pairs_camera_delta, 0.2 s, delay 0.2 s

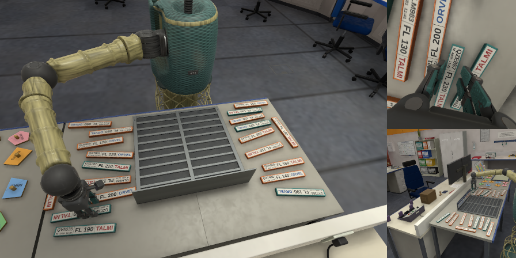R -377 287 731, -5 64 77, 20 76 -62, 37. Base. Camera 817, 5 -64 -77

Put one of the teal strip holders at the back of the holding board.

position x=+0 y=+4 z=+5 rotation rx=-0.1 ry=-0.1 rz=+0.1 | base forward=+0 left=+0 turn_left=+0.0
